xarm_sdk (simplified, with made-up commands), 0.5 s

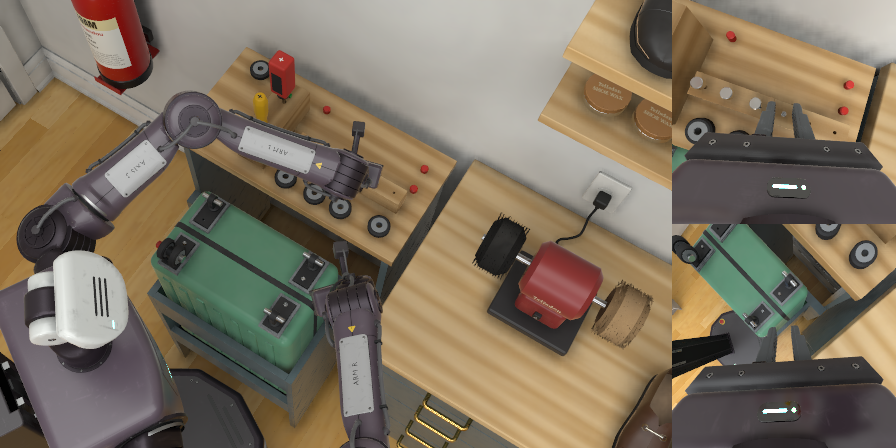R 476 -8 975, 2 43 -90, 98 -18 -7, 20. L 676 224 939, 41 40 -82, 69 -72 0, 24. Base. Camera 188 -439 2448, 23 34 -91, 87 -49 3
right.set_servo_cartesian([475.7, -8.5, 974.9, -175.7, -24.9, 77.7])
right.set_gripper_position(154)
left.set_servo_cartesian([676.3, 224.0, 938.6, -179.9, -34.9, 43.6])
left.set_gripper_position(186)
base.move(0.0, 0.0, 0.0)

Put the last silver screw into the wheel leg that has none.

right.set_servo_cartesian([475.8, -8.5, 974.9, -175.6, -24.9, 77.7])
left.set_servo_cartesian([676.8, 224.2, 927.7, -180.1, -35.2, 43.3])
left.set_gripper_position(0)
base.move(0.0, -0.1, 0.0)
